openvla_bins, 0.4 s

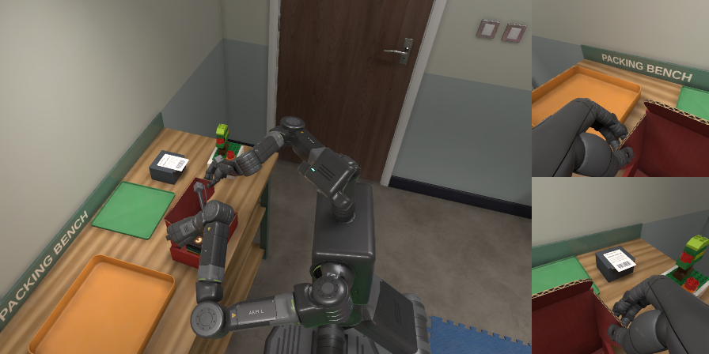R -209 24 1569, -52 73 45, -38 -66 65, 0, tips 17 40 124, 24 57 126, 6 52 124, -10 43 56, -22 42 51. L -293 183 1407, -29 27 92, 86 -34 38, 0, tips 18 -40 124, 24 -58 126, 6 -52 123, -10 -42 56, -22 -42 51. Base. Camera 1311, 2 -71 -70

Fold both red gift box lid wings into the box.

131 139 120 124 123 134 16 128 125 128 128 132 128 128 131 128 128 128 128 128 128 128 137 124 134 136 126 133 18 128 131 128 128 124 128 128 126 128 128 128 128 128 128 128 128 128 128
